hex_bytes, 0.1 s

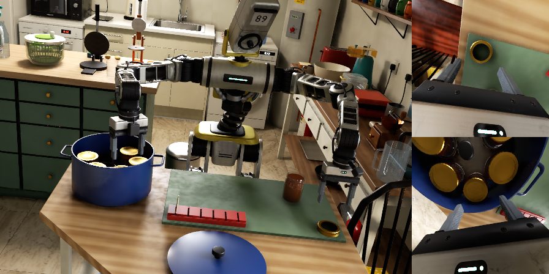R -179 637 1300, 1 100 -1, 83 0 56, 82. L 497 701 1244, 0 100 -10, -100 0 0, 83. Base. Camera 817, 5 39 92, 99 -12 0

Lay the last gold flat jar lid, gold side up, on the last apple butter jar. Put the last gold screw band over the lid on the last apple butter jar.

7138B17DF7ED7C466640481C8048898008008003F6800800800
